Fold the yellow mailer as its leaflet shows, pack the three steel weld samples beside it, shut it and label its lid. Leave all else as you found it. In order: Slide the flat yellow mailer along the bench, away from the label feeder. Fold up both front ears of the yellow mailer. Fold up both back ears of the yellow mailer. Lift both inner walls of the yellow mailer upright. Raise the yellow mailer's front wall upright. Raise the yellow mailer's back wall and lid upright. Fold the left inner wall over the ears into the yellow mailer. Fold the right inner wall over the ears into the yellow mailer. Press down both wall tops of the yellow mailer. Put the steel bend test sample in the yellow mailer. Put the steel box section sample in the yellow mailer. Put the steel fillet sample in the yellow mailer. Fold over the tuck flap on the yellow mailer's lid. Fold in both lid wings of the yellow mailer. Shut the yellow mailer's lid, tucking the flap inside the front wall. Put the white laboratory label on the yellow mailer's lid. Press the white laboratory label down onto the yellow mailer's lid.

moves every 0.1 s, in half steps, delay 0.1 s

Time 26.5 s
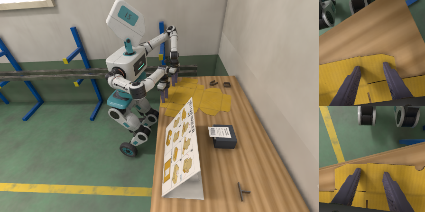C540 R496702504500600500543500590050e461629439 L519702559501600500543500590050e518613632

R497484495 L500482508
R493462463505494497500e456484468 L508462518495496503500
R485452428509488496500e421486445 L515452533491490504500
R484466426509488496500 L515466537491488504500
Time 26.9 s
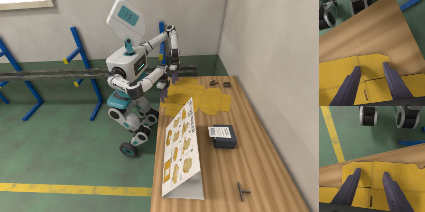C540 R495697499501600502540497591050e457628436 L520697563499600498541503591050e517612636

R489488444507490498500 L513488530493490502500
R495500470 L508500518498494501500
L502500507
hold
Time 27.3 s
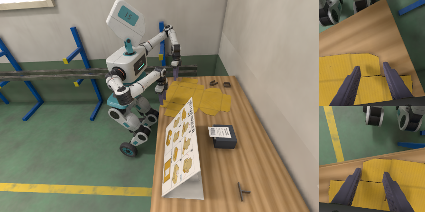C540 R493694489502600507535493593050e443629427 L522694568498600493535507593050e512614646

R500500500
R500502500 L500502500
R500512498 L502514499
R502526499 L503526497
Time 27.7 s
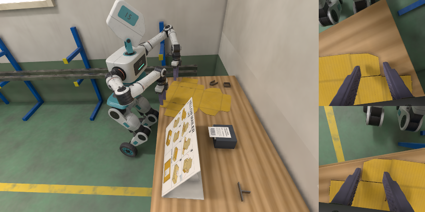C540 R493694489502600506535493593050e443629427 L523694568498600493535507593050e512614646

R502532499500502500500 L503532497
R500530498 L503532497
R500526498 L500528498500502500500
R500524498 L500524500
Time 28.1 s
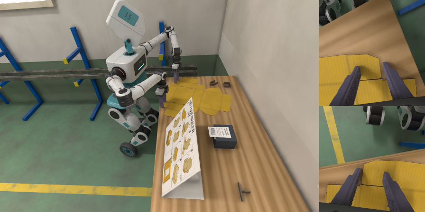C540 R493701489502600506536493593050e444632427 L523701568498600494535507593050e514617645

L500514500500500500500
R500506500
hold
hold
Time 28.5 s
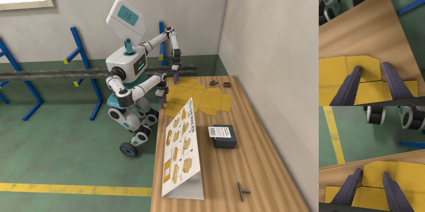C540 R493702489503600506536493593050e444633427 L523702567498600494536506593050e515617644

R504506509 L496506491
R506504518 L494504482e504492484
R508500518 L494502482
R505498512 L497498489
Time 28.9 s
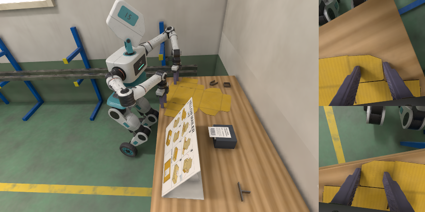C540 R494702490502600505536495593050e446633428 L523702566498600495536505593051e516616642

R504494509 L498494491
R504488509 L498490491
R504484509 L498484491
R504480509 L496478491
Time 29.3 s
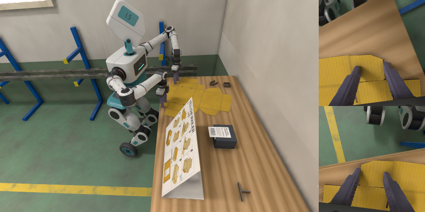C540 R494701490502600505536495593051e446632428 L523701566498600496535505593051e516616641

R505474512505500497500 L497472489493500502500
R506468516507500496500 L496468484491500504500
R509464521514500493500e485488494 L493464480484500504500
R512462528523500491500 L490462473478500507500
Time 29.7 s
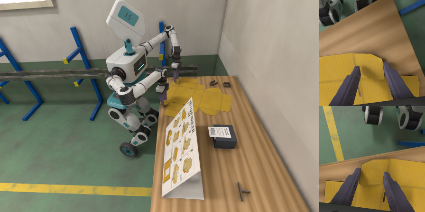C540 R494695492503600507536493593051e446630428 L522695565497600493535508593051e514615642

R513460532532500487500 L487462468470500511500
R515462537537500485500 L486464464463500515500
R517468539539500485500 L485470461461500517500
R516474541539500485500 L484476459461500515500e484530537
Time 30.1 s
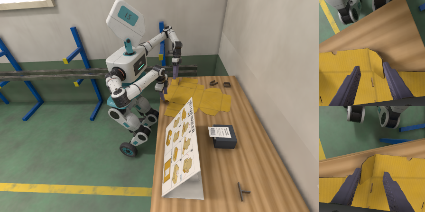C540 R496686497511596527535470589050e439631425 L520686559490595472534530589051e511617650

R516484541536500486500 L484484457463500515500e488528530
R518490542534500488500 L484490457466500514500
R516498541530500489500 L486500459470500511500
R515506537523500491500 L487506462477500509500
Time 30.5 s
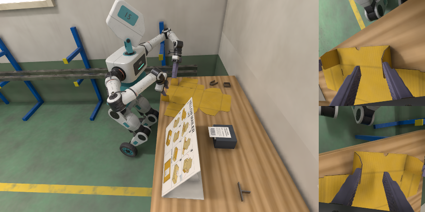C540 R500681505520585550531447579049e433635422 L517681551481584450530554579050e509623656

R514518534 L488518466
R514524534500500500500 L488522466500500500500
R511524530491500502500 L488524472507500496500
R509528523489500503500 L491528477512500495500
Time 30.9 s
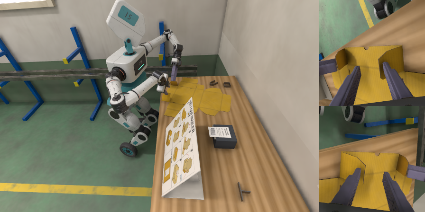C540 R502685513521582554529442576050e435639422 L514685543479581446529558576050e511625654

R508534518491500504500 L492532482511500497500
R507536514491500504500e532494514 L494536484509500496500e515484465
R505538512493500502500 L495540486
R504538509496500501500 L496538491505500497500
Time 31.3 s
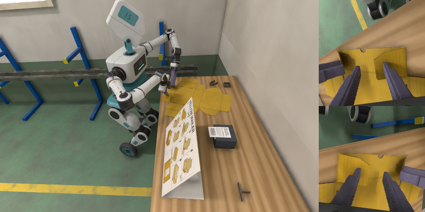C540 R504692517518586548531449580050e444638426 L512692539481586452531551580050e515622646

R501528504498500501500 L499528496
L500510500
R495482486 L505482514
R489456470 L511456530
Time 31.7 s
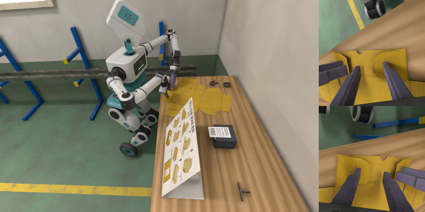C540 R504696517518587546531450581050e446639427 L512696539482587454531549581050e517622643

R481428446496500501500 L522428553504500499500
R480418425489500503500 L538418569511500497500
R511440408480500507500 L574440560518500492500e486472505
R550470399474500512500 L605470541525500490500e509466465
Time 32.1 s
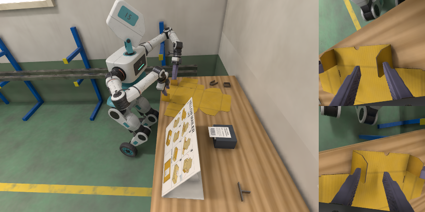C540 R501681504517589541532455584050e438634424 L519681551484590458532545584050e511620651

R581494399472498514500e552470530 L627494520529500491500e530470431
R594508406472498512500e566474539 L632508506530500489500e537476410
R601526418473500510500 L630526493528500488500e539490401
R602544429475502508500 L624544482523500489500e539506392
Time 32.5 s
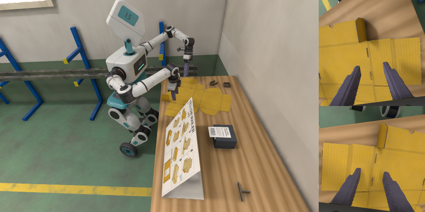C540 R518680483508597523535475590050e447628429 L546680555491597477534525591050e516615639

R604558438478500507500 L620560474521500491500e534522389
R600562447480500505500 L609562470517500490500
R573550463485500502500 L580550477513500491500
R545530478490500500500 L549530486508500494500
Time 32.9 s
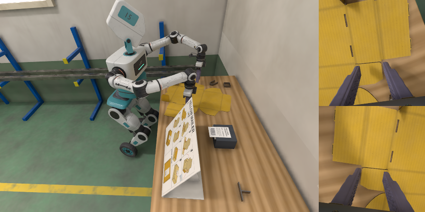C540 R539692471502600510536491593050e465630442 L569692549495599491536510593050e524619615

R521512491 L522512493
R509506498
hold
hold
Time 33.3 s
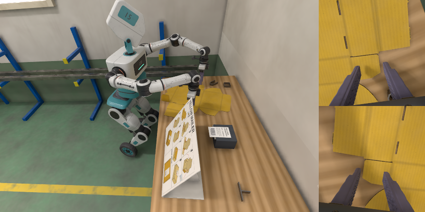C540 R543695469502600507536493593050e469631447 L574695548497600494536507593050e525622608

R500524498 L502524499
R500544498 L505544497500500498500
R502544500 L503542497
R503524505 L499526496
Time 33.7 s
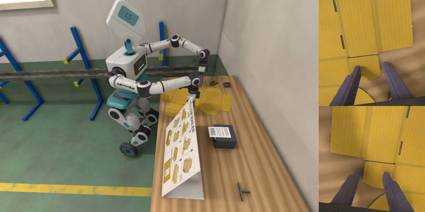C540 R544701469502600506536493593050e469634447 L574701548498600494536506593050e526624608

R505508512 L496512491
R508504517 L494504484
R506502516 L494502484
R503498511 L497498489
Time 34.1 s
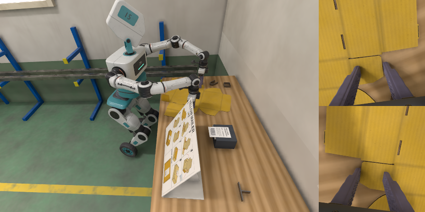C540 R544702471502600505536494593050e470635448 L573702546498600495536506593051e526626607

R504494509 L496494493
R504490509 L496490493
R502484509 L496484493
R502480509 L496480491496500501500
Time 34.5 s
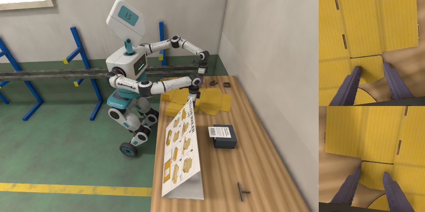C540 R545701471502600505536495593050e471635449 L573701546498600495536505593051e526625606

R503472511505500497500 L495472488
R506468516507500496500 L494468484493500502500
R507464522514500493500 L491462479486500505500
R509460529521498491500 L490462473477500509500
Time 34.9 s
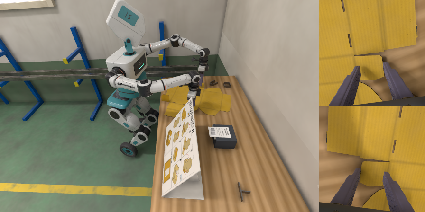C540 R545695472504600508536492593051e470632448 L573695545498600493535508593051e525623606

R512460534530498489500 L487462468470502513500
R515462539536500486500 L485464463464502514500e502506532
R514470541538500487500 L483470461463500515500e499510535
R516476543538498487500 L484474457463500515500
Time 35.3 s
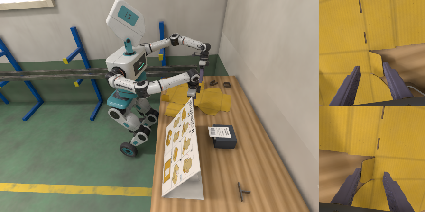C540 R547686477512595528535470589050e467632444 L571686540490595472534530589051e525623612

R516484543536498486500 L484484459465502516500
R516492543534500488500 L484492459466500514500
R516500541530500489500 L486500459470500511500
R515508539523500491500 L486508464477500509500
